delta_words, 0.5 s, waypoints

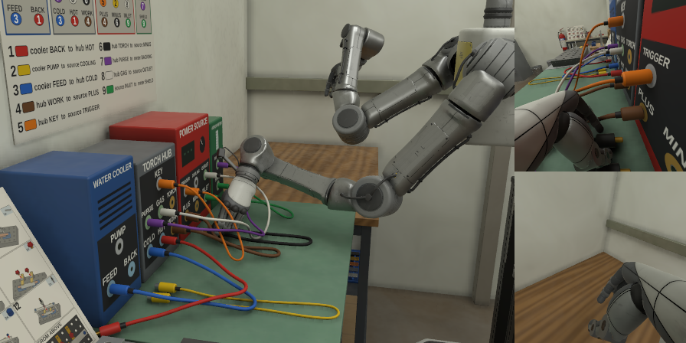R 264 215 1843, -41 91 -12, -21 3 98, 18, tips 15 27 134, 16 75 136, 7 47 80, -11 43 71. L -102 486 1192, -45 89 -1, -5 -1 100, 16, tips 15 -27 134, 16 -73 135, 7 -47 80, -11 -43 71. Base. Camera 507, 0 27 96, 100 0 0

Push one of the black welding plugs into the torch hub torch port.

R near 1 tipaway 0t500500500i500500500m500500500r500500500 L down 4 near 2 cw 3 tipleft 9 open 2t501500500i499498500m500500500r500500500 B500500500
